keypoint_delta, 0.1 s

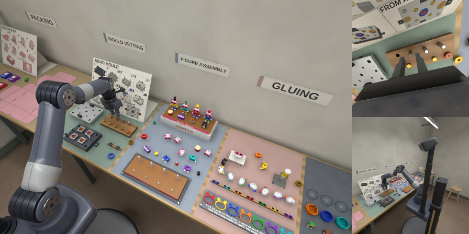R -352 860 803, 1 100 0, 89 -1 -46, 30. Base. Camera 1736, 0 74 67, 100 0 0

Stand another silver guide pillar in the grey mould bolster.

R500503500 B500500500
